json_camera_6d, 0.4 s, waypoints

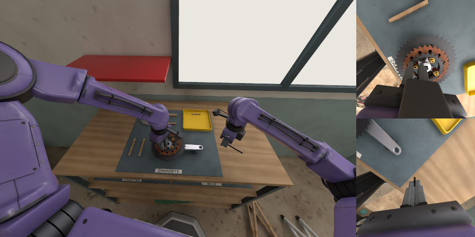R 218 115 550, 0 70 72, 64 -56 54, 4. L -74 132 584, 0 70 72, 57 -59 57, 16. Base. Head 13 46. Camera 598, 0 -70 -72
{"right": {"position": [0.218, 0.115, 0.550], "rotation": [-0.771, -0.456, 0.444, 0.637, -0.555, 0.535], "gripper": 0.004}, "left": {"position": [-0.074, 0.132, 0.584], "rotation": [-0.819, -0.410, 0.400, 0.573, -0.590, 0.568], "gripper": 0.016}, "base": [0.000, 0.000, 0.000], "head": [0.220, 0.800]}

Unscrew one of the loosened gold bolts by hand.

{"right": {"position": [0.217, 0.114, 0.550], "rotation": [-0.771, -0.455, 0.445, 0.636, -0.555, 0.536], "gripper": 0.000}, "left": {"position": [-0.075, 0.131, 0.585], "rotation": [0.097, -0.715, 0.693, 0.995, 0.068, -0.069], "gripper": 0.016}, "base": [0.000, 0.000, 0.000], "head": [0.218, 0.801]}
